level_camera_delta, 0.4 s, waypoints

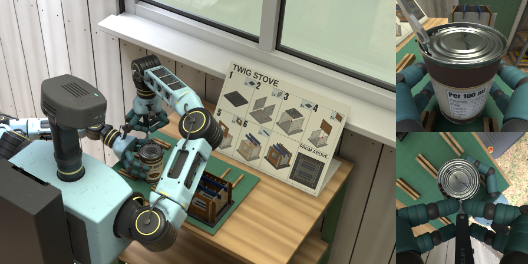R -131 1240 1433, -1 99 -11, -97 -4 -25, 2, tips 19 -10 105, 19 8 104, -19 15 108, -19 -13 107. L -121 1349 1409, 84 25 -48, -50 0 -87, 64, tips 19 40 131, 19 -40 131, -19 -41 132, -19 42 131. Base. Camera 1415, 1 65 76, 100 -2 0

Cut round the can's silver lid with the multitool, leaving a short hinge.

R496515498500483499502t500499500i500502502m500494496r500505497 L500502500500500500485t500490499i501516498m501515499r501484499 B500500500
